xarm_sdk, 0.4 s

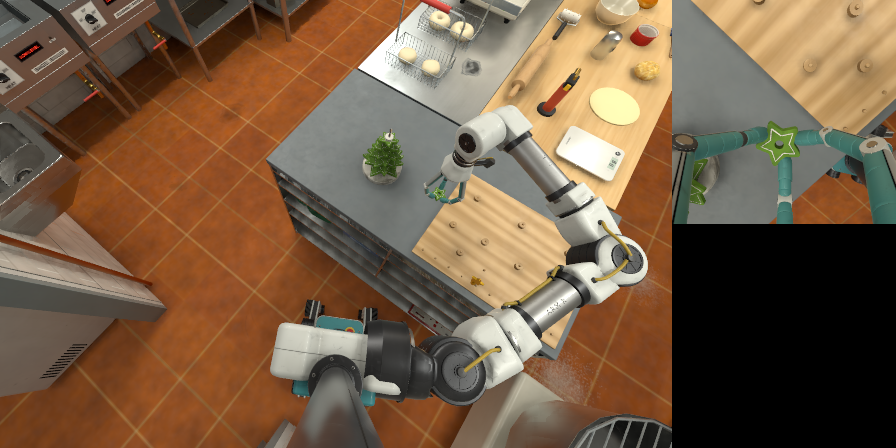R 509 -256 172, 0 0 -100, -96 28 0, 26, tips 0 -24 200, 14 9 198, -14 9 198. Base. Camera 43 -3 1024, 36 5 -93, 14 -99 -1
arm.set_servo_cartesian([508.5, -256.3, 171.6, 179.8, -0.1, -106.0])
arm.set_gripper_position(128)
arm.move_thumb(0.0, -24.5, 199.5)
arm.move_index(14.4, 9.4, 198.2)
arm.move_middle(-14.1, 9.4, 198.4)
base.move(0.0, 0.0, 0.0)

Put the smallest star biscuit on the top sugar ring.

arm.set_servo_cartesian([576.3, -189.3, 233.2, 180.3, -0.3, -117.5])
arm.set_gripper_position(53)
arm.move_thumb(0.0, -9.7, 195.7)
arm.move_index(11.9, 0.2, 196.1)
arm.move_middle(-11.6, -1.1, 196.3)
